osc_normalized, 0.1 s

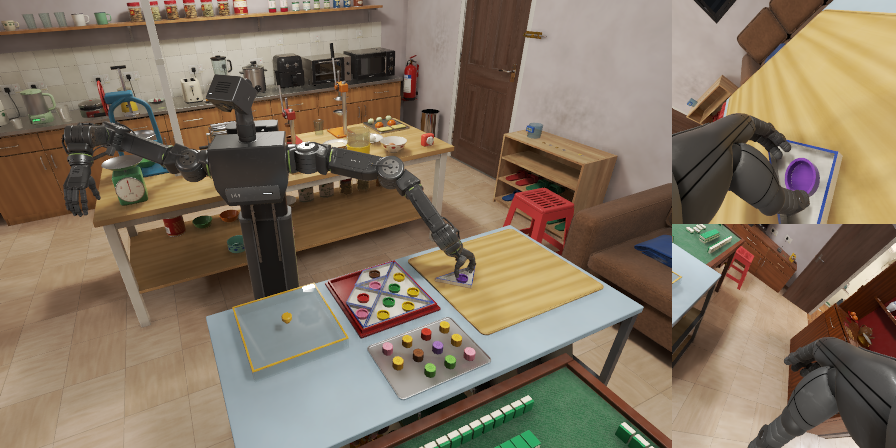R 359 -439 400, 0 0 -100, 100 0 0, 81, tips 13 -10 103, 18 89 104, 3 90 105, -11 90 102, -24 88 86. L 366 727 40, 0 0 -100, 46 -89 0, 45, tips 13 -10 104, 20 -68 105, 5 -68 105, -8 -34 55, -18 -33 50. Base. Camera 1492 234 934, -86 4 -50, 7 100 -4

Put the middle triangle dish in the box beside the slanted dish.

[0.000, 0.000, 0.000, 0.000, 0.000, 0.000, -1.00, 0.000, 0.000, 0.000, 0.000, 0.000, 0.000, 0.000, 0.000, 0.000, 0.000, 0.000, 0.000, 0.000, 0.000, 0.000, 0.006, -0.002, -0.006, 0.000, 0.000, 0.000, -0.13, 0.000, 0.000, 0.000, 0.000, 0.000, 0.000, 0.000, 0.000, 0.000, 0.000, 0.000, 0.000, 0.000, 0.000, 0.000, 0.000, 0.000, 0.000]
